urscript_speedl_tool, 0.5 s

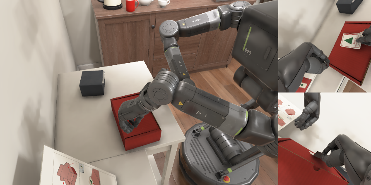R 2 570 541, -80 53 -28, -50 -85 -17, 0, tips 15 44 122, 17 52 125, 6 45 63, -10 43 56, -22 42 51. L -17 526 408, 7 100 -2, 96 -8 -27, 0, tips 15 -43 124, 22 -52 126, 4 -50 125, -12 -51 122, -27 -53 109. Base. Camera 1444, 0 68 73, 100 0 0

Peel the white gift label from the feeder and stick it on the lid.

speedl(in_tool([-0.003, 0.000, 0.001, 0.00, 0.00, 0.00]), a=5) # right
rq_move(255) # right
set_thumb([0.000, 0.000, 0.000]) # right
set_index([0.000, 0.000, 0.000]) # right
set_middle([0.000, 0.000, 0.000]) # right
set_ring([0.000, 0.000, 0.000]) # right
set_little([0.000, 0.000, 0.000]) # right
speedl(in_tool([0.002, -0.001, 0.001, 0.00, 0.00, 0.00]), a=5) # left
rq_move(255) # left
set_thumb([-0.002, 0.000, -0.001]) # left
set_index([0.000, 0.000, 0.000]) # left
set_middle([0.000, 0.000, 0.000]) # left
set_ring([0.000, 0.000, 0.000]) # left
set_little([0.000, 0.000, 0.000]) # left
set_base([0.000, 0.000, 0.000])
